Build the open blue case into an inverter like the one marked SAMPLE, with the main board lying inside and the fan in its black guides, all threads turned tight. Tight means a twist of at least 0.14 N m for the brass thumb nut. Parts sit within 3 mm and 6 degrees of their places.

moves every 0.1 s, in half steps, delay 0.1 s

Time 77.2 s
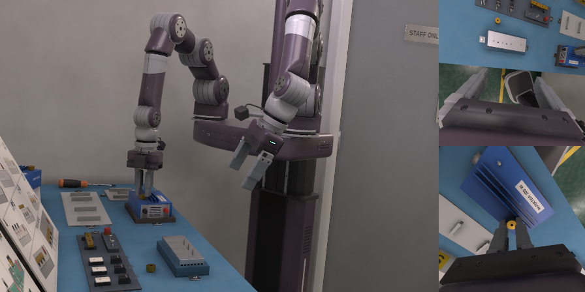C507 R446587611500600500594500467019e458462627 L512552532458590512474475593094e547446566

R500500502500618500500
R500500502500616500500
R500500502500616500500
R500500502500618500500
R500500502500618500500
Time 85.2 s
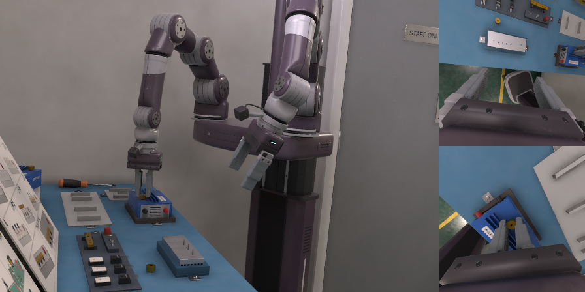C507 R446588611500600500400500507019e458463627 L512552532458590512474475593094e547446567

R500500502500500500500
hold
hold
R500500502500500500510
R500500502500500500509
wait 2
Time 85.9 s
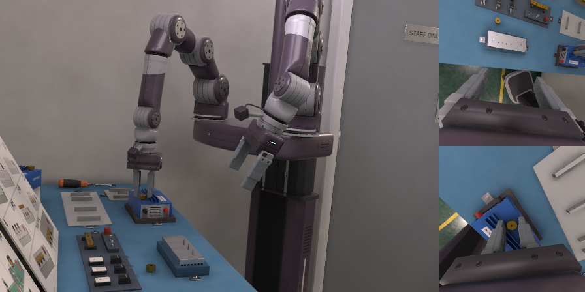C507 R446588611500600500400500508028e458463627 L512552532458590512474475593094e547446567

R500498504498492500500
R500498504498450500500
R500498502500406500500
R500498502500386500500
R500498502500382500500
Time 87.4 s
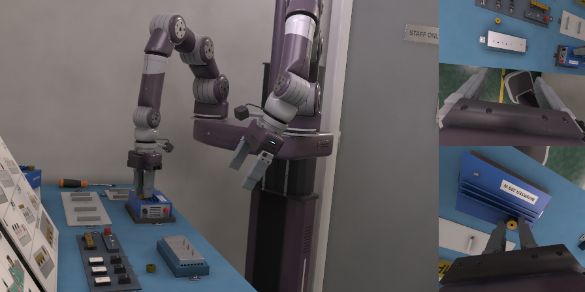C507 R446588611500600500588500452028e458463627 L512552532458590512474475593094e547446567

R500498502498382500500
R500498502498382500500
R500498504500384502500
R500498504500384502500
R500498502498382500500
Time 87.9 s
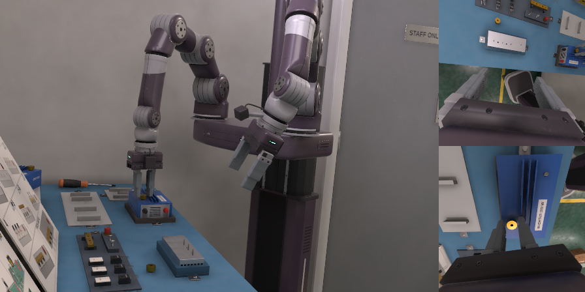C507 R446588611500600500581500559028e458463628 L512552532458590512474475593094e547446567

R500500502498384500500
R500500502500384500500
R500498502500382500500
R500498502498382500500
R500498502498392500500
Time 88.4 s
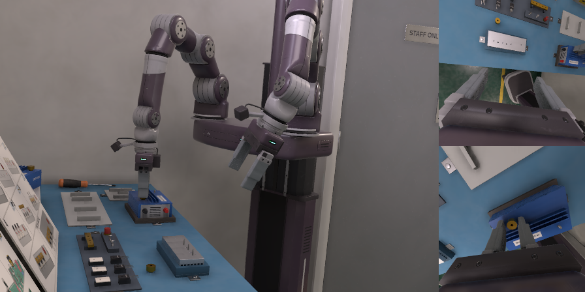C507 R446588611500600500482500598028e458463628 L512552532458590512474475593094e547446567

R500498502500434500500
R500498504500476500500
hold
hold
R500500502500502500483
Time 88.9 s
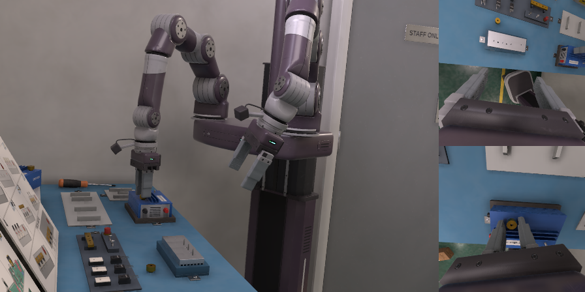C507 R446588611500600500444500583028e458463629 L512552532458590512474475593094e547446567

hold
hold
hold
hold
hold
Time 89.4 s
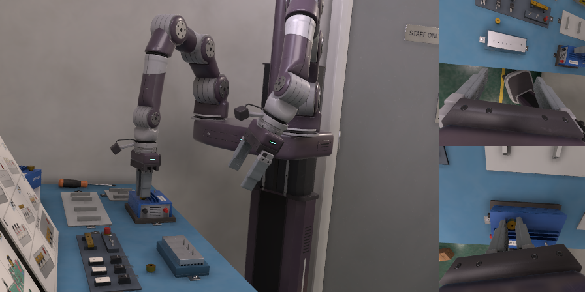C507 R446588611500600500445500583019e458463628 L512552532458590512474475593094e547446567

R500498504500508500500
R500498504500550500500
R500498504500594500500
R500498502500612500500
R500498502500616500500
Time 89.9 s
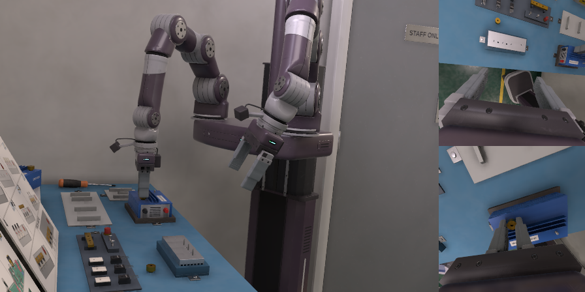C507 R446588611500600500489500599019e458463628 L512552532458590512474475593094e547446567

R500498502500618500500
R500498502500618500500
R500498502500618500500
R500498502500616500500e495498492 Le500500500
R500498502500616498500
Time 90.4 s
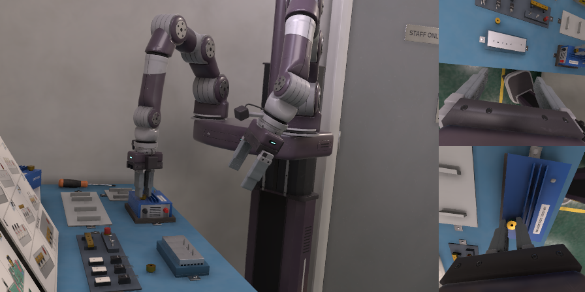C507 R446588611500600500585501553019e458463628 L512552532458590512474475593094e547446567

R500498502500618498500
R500498502500618500500
R500498502500618500500
R500498502500618500500
R500498502500616498500
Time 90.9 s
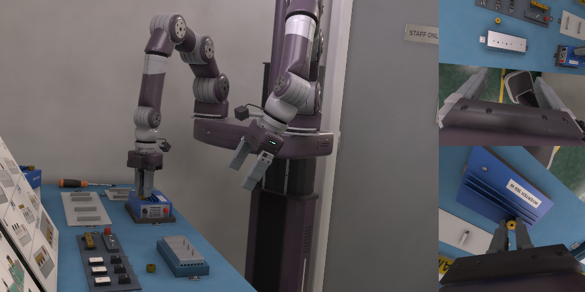C507 R447588611500600500585500447019e458463627 L512552532458590512474475593094e547446567

R500498502500618498500
R500498502500618500500
R500498502500618500500
R500498502500618500500
R500498502500618500500
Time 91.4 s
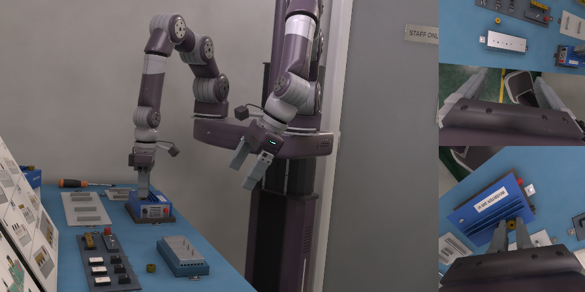C507 R446588611500600500489500401020e458463627 L512552532458590512474475593094e547446567

R500500502500618500500
R500500502500618500500
R500500502500618500500
R500498502500618500500
R500498502500610500500
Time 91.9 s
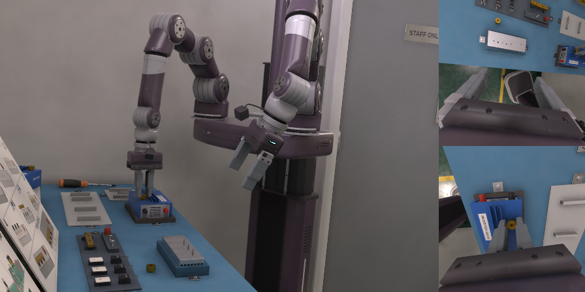C507 R447588611500600500406500467020e457463627 L512552532458590512474475593094e547446567

R500498502500568500500
R500498502500524502500
hold
hold
R500500502500526500500
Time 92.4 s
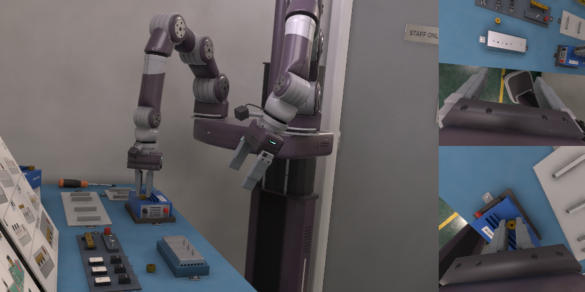C507 R447588611500600500400500507020e458463627 L512552532458590512474475593094e547446567

R500500502500548500500
R500498502500534500500
R500498504500512500500
hold
hold
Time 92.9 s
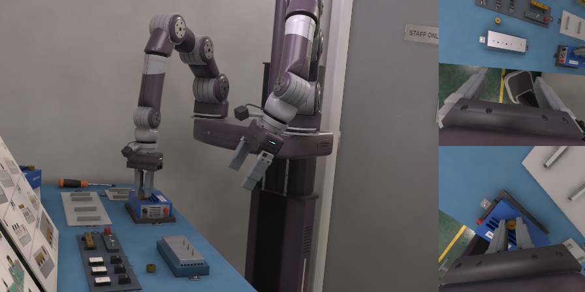C507 R446588611500600500405500530020e458463627 L512552532458590512474475593094e547446567

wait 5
R500498504500506500500
R500498504500512500500
R500498504500514500500
R500498504500514500500
R500498504500514500500
